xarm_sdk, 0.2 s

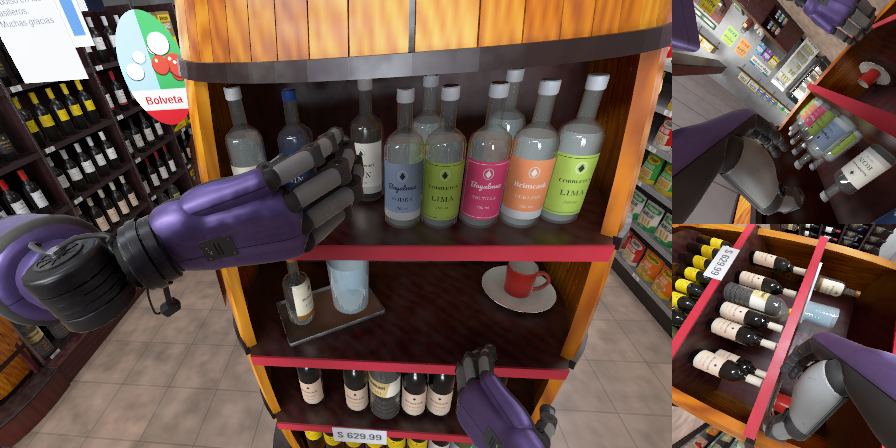R 552 -540 27, 71 -59 -37, 64 77 0, 106, tips 26 16 218, 37 148 220, 7 147 219, -22 149 213, -48 152 191. L 585 -149 559, 93 -31 19, 31 95 0, 90, tips 26 -24 218, 37 -140 219, 7 -140 219, -22 -140 213, -48 -144 191. Camera 84 -260 779, 83 13 -54, 11 -99 -8
right.set_servo_cartesian([551.7, -540.5, 26.5, 179.3, 68.0, 139.6])
right.set_gripper_position(535)
right.move_thumb(26.0, 15.7, 217.8)
right.move_index(37.1, 147.8, 219.5)
right.move_middle(6.8, 147.5, 219.5)
right.move_ring(-21.9, 148.6, 212.6)
right.move_little(-48.1, 152.0, 191.0)
left.set_servo_cartesian([584.9, -149.3, 558.8, -0.1, 78.8, -18.3])
left.set_gripper_position(453)
left.move_thumb(26.2, -23.9, 217.9)
left.move_index(36.8, -139.6, 219.4)
left.move_middle(6.8, -139.8, 219.1)
left.move_ring(-21.6, -140.4, 213.2)
left.move_little(-48.2, -144.2, 191.2)

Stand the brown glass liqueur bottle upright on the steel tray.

finish()
